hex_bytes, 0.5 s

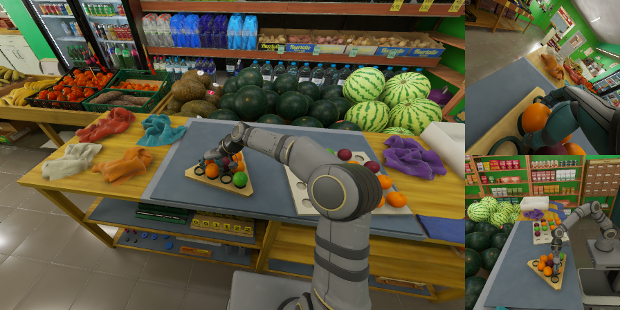R -78 516 462, -5 100 2, -96 -5 27, 54, tips 13 5 105, 18 72 105, 3 72 105. Base. Camera 577, 0 69 73, 100 0 0

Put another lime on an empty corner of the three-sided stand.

7976BD5E17E78038391628007A38008018778007FF876800800800800
